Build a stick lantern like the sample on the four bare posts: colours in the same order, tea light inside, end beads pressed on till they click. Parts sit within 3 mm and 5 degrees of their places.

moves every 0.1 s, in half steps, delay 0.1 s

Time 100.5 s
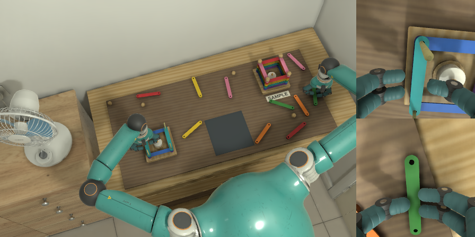C565 R629891458500600500600500497009t500485630i512511631m488511631e654803395 L441880395500600500595500531027t500523629i512479631m488479631e408819329

R498484498500502500500 L500468498500502500500
R488472494500504500500 L494446484500508500500
R474464489500506500500 L485434468500516500500
R445454478500510500500 L475432449500526500500
R423452466500516500500 L468440435500532500500
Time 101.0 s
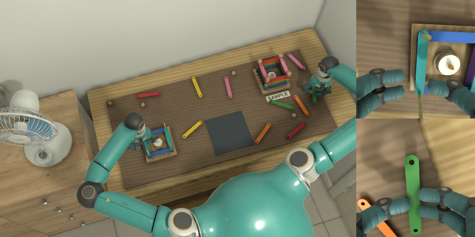C565 R627886458500600500600500496009t500485630i512511631m488511631e655802393 L441872393500600500596500527027t500523629i512479631m488479631e407814325

R407462457500520500500 L464458425500536500500
R401476455500522502500 L464478423500538500500
R397484455498522502500 L464486423498538500500
R399486455498522500500 L464488423498538500500
R401488455500522500500 L464488423500538500500
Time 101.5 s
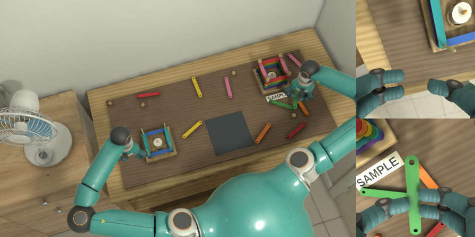C565 R602876446500600500597500477009t500485630i512511631m488511631e654801395 L431860372500600500600500492027t500523629i512479631m488479631e404808303

R399488455500522502500 L464488423500538500500
R397486455498522502500 L462488421498538502500
R397486455498522500500e450510561 L464488425498538502500
R399486455498522500500 L468490433498534500500
R401486455500522500500 L472492445500528500500
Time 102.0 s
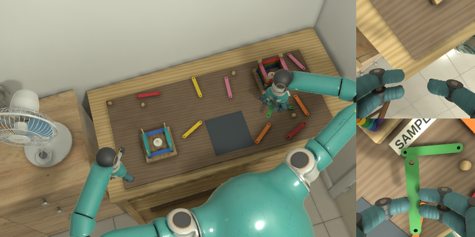C565 R575873434500600500591500459009t500485630i512511631m488511631e644804409 L421857352499600500591501459027t500523630i512479631m488479631e409801278

R401488455500522502500 L485496468500516500500
R399488455500522502500 L496498488
R399488455498522500500e406498555
R399486455498522500500
R399486455500522500500
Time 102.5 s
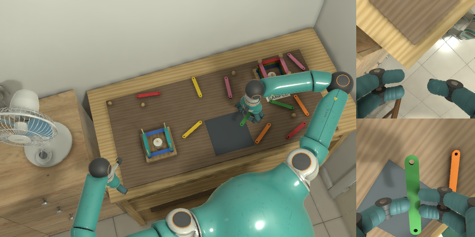C565 R548869422500600500581500441009t500485630i512511631m488511631e622806425 L418856344500600500585501447027t500523629i512479631m488479631e413798269

R401486455500522502500
R401486455500522502500
R399488455498522500500
R399488453498522500500e384490503
R401486455500522500500e390484493
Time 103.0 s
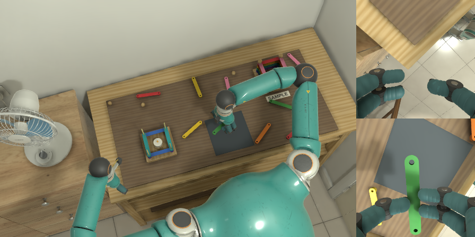C565 R524866411500600500569500428009t500485630i512511631m488511631e591806433 L418856344500600500585501447027t500523630i512479631m488479631e413798270

R401486455502522502500e391484483
R399488455500522502500 L500502500
R399488455500522502500
R401488455500522502500
R401490455500522502500
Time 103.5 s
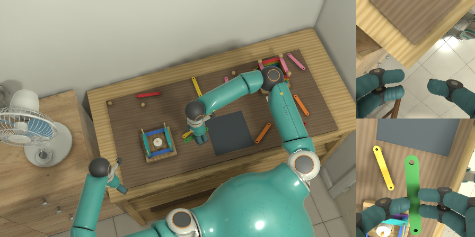C565 R496862398501600500553500415009t500485630i512511631m488511631e561802427 L418856344500600500585500447027t500523629i512479631m488479631e413798270

R401494455500522500500
R399496455500520500500
R403496457500520502500
R429498468500516502500
R455498481502510502500
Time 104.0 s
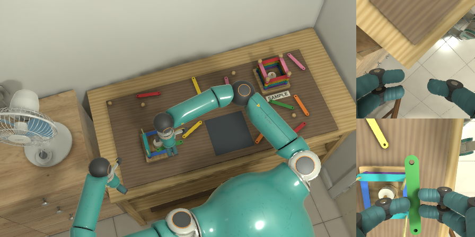C565 R467860384501600500533499405009t500485630i512511631m488511631e536802412 L418856344500600500585500447027t500523629i512479631m488479631e413798270

R478500493
R494500498
hold
hold
R489506518
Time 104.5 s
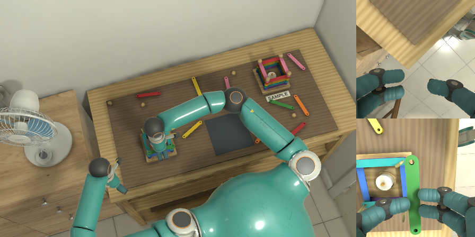C565 R461860382501600500528500404009t500485630i512511631m488511631e531802407 L418856344500600500585500447027t500523630i512479631m488479631e413798270

R479512533
R483516527
R490514512500498502500
R496514504
R500516502
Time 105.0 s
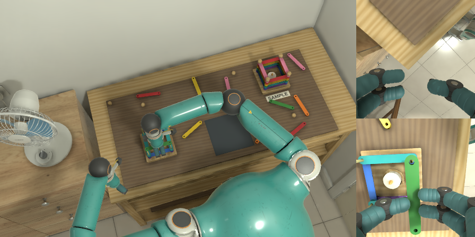C565 R457863387500600500529500404009t500485630i512511631m488511631e529805407 L418856344500600500585500447027t500523629i512479631m488479631e413798270

R500520502
R500524500
R500534500
R500542500t500505498i500496498
R500548500
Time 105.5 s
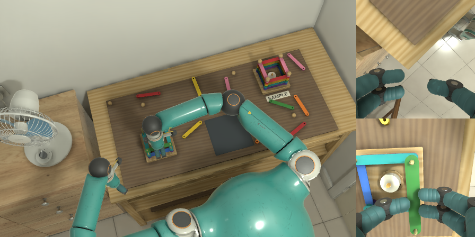C565 R457869387500600500529500404009t500485630i512511631m488511631e529808408 L418856344500600500585500447027t500523629i512479631m488479631e413798270

R500546500t500503498i500497498m500497498
R500530500t500501499i500499499m500499499
R500512500t500499500i500501500m500501500
Rt500498500i500503500m500502500
R500502500t500496500i500504500m500504500
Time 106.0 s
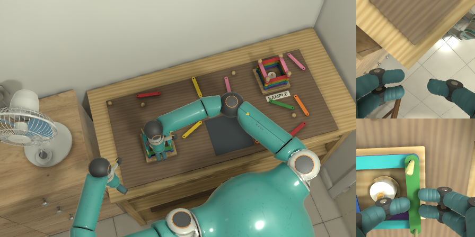C565 R457878387500600500529500404010t500484630i512511631m488511631e529813408 L418856344500600500585500447027t500523629i512479631m488479631e413798270

Rt500494500i500507500m500508500
R500500500t500494500i500508500m500509500
hold
hold
hold
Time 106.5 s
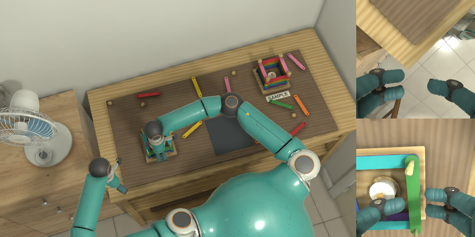C565 R457878387500600500529500404025t500478630i512520631m488520631e529813408 L418856344500600500585500447027t500523629i512479631m488479631e413798270

R500486500
R502470500
R512460506500502500500
R526456511500504500500
R551450521498508498500
